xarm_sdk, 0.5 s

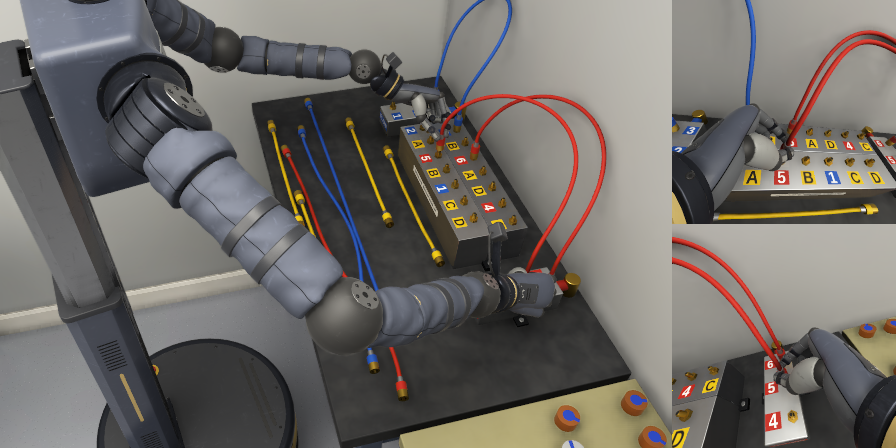R 639 -366 962, 43 63 -65, 81 -58 -2, 0, tips 15 36 125, 16 57 126, 7 45 63, -10 43 56, -22 42 51. L 679 23 1002, 8 -74 -67, -100 -8 -3, 0, tips 15 -37 124, 16 -58 126, 6 -45 63, -10 -43 56, -22 -42 51. Base. Camera 8 -914 1888, 28 63 -72, 91 -41 0
right.set_servo_cartesian([638.8, -366.1, 962.2, -178.3, -49.4, 53.3])
right.set_gripper_position(0)
right.move_thumb(14.7, 35.8, 124.7)
right.move_index(15.8, 56.8, 126.4)
right.move_middle(6.6, 44.8, 63.1)
right.move_ring(-10.4, 43.3, 55.9)
right.move_little(-22.1, 41.5, 51.1)
left.set_servo_cartesian([678.5, 22.6, 1002.5, -177.5, -48.1, -87.4])
left.set_gripper_position(0)
left.move_thumb(14.9, -36.7, 124.2)
left.move_index(15.9, -58.1, 125.5)
left.move_middle(6.4, -44.9, 63.2)
left.move_ring(-10.0, -43.1, 56.0)
left.move_little(-21.9, -42.1, 50.9)
base.move(0.0, 0.0, 0.0)

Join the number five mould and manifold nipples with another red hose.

right.set_servo_cartesian([639.3, -366.3, 949.3, -178.4, -49.3, 53.4])
right.move_thumb(15.9, 49.6, 120.0)
right.move_index(17.8, 42.1, 121.2)
right.move_middle(6.6, 44.8, 63.6)
right.move_ring(-10.7, 42.8, 56.3)
right.move_little(-21.3, 40.9, 51.3)
left.set_servo_cartesian([678.3, 22.6, 988.9, -177.6, -48.1, -87.3])
left.move_thumb(15.9, -47.9, 120.5)
left.move_index(17.7, -47.1, 121.7)
left.move_middle(6.4, -44.8, 63.1)
left.move_ring(-10.1, -43.3, 55.8)
left.move_little(-21.6, -42.2, 51.0)
